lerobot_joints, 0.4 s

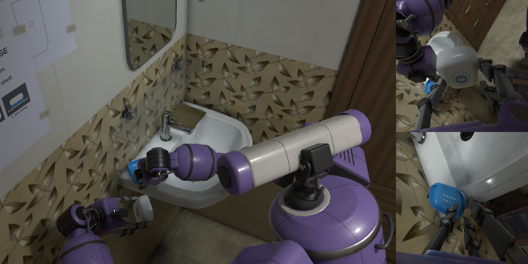R joints 48 41 -24 104 -162 101 164, 621 -266 891, 40 -33 -86, -66 54 -52, 22. L joints 62 32 -27 86 -86 84 -99, 541 -68 967, -26 -76 -59, -67 59 -46, 76. Torso joints 479. Camera 83 570 1960, 29 -71 -64, -91 -42 5
{"right_j1.pos": 48.2, "right_j2.pos": 41.4, "right_j3.pos": -24.0, "right_j4.pos": 104.1, "right_j5.pos": -161.9, "right_j6.pos": 101.0, "right_j7.pos": 164.0, "right_grip.pos": 17, "left_j1.pos": 61.6, "left_j2.pos": 31.6, "left_j3.pos": -27.2, "left_j4.pos": 85.8, "left_j5.pos": -85.7, "left_j6.pos": 84.0, "left_j7.pos": -99.4, "left_grip.pos": 60, "t1.pos": 478.9}

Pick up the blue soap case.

{"right_j1.pos": 47.7, "right_j2.pos": 41.1, "right_j3.pos": -24.3, "right_j4.pos": 102.6, "right_j5.pos": -162.5, "right_j6.pos": 98.9, "right_j7.pos": 163.8, "right_grip.pos": 17, "left_j1.pos": 61.6, "left_j2.pos": 31.6, "left_j3.pos": -27.2, "left_j4.pos": 85.7, "left_j5.pos": -85.6, "left_j6.pos": 84.0, "left_j7.pos": -99.4, "left_grip.pos": 43, "t1.pos": 478.9}
